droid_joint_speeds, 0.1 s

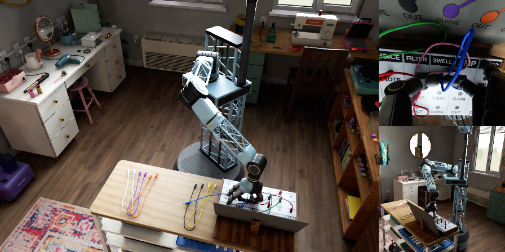R joints -38 78 52 83 105 -57 -17, 346 706 64, 8 0 -100, 65 -75 5, 6, tips 0 -16 156, 30 96 175, 0 13 158, -30 99 174. Torso joints 613. Base. Camera 1189 1318 1410, -46 -62 -63, -80 60 0

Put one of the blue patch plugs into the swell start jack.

[0.04, -0.07, 0.03, 0.07, 0.02, -0.02, 0.01, 1.00, 0.000, 0.000, 0.000, 0.000, 0.000, 0.000, 0.000, 0.000, 0.000, 0.000, 0.000, 0.000, -0.001, 0.000, 0.000, 0.00]
